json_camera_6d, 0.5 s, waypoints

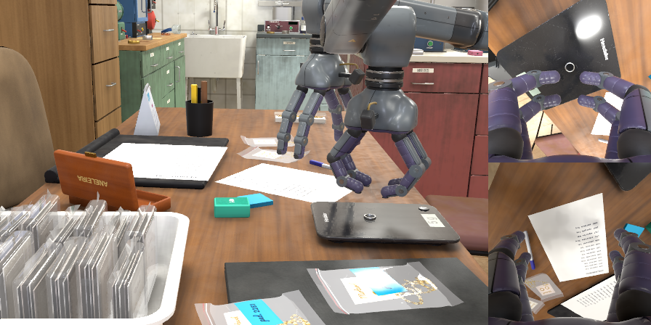R 153 -41 1166, -1 97 26, -73 16 -66, 151, tips 22 -87 176, 22 87 176, -22 87 176, -22 -87 176. L 220 52 972, -1 97 26, -88 -14 46, 29, tips 22 24 156, 22 -24 156, -22 -24 156, -22 24 156. Camera 1101, 2 -97 -26
{"right": {"position": [0.153, -0.041, 1.166], "rotation": [0.679, 0.198, -0.707, -0.734, 0.164, -0.659], "gripper": 0.151, "thumb": [0.022, -0.087, 0.176], "index": [0.022, 0.087, 0.176], "middle": [-0.022, 0.087, 0.176], "ring": [-0.022, -0.087, 0.176]}, "left": {"position": [0.220, 0.052, 0.972], "rotation": [-0.483, 0.221, -0.847, -0.875, -0.138, 0.463], "gripper": 0.029, "thumb": [0.022, 0.024, 0.156], "index": [0.022, -0.024, 0.156], "middle": [-0.022, -0.024, 0.156], "ring": [-0.022, 0.024, 0.156]}}

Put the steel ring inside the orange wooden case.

{"right": {"position": [0.153, -0.015, 1.174], "rotation": [0.679, 0.198, -0.707, -0.734, 0.164, -0.659], "gripper": 0.151, "thumb": [0.022, -0.087, 0.176], "index": [0.022, 0.087, 0.176], "middle": [-0.022, 0.087, 0.176], "ring": [-0.022, -0.087, 0.176]}, "left": {"position": [0.220, 0.053, 0.972], "rotation": [-0.483, 0.219, -0.847, -0.875, -0.136, 0.464], "gripper": 0.029, "thumb": [0.022, 0.025, 0.156], "index": [0.022, -0.024, 0.156], "middle": [-0.022, -0.024, 0.156], "ring": [-0.022, 0.024, 0.156]}}
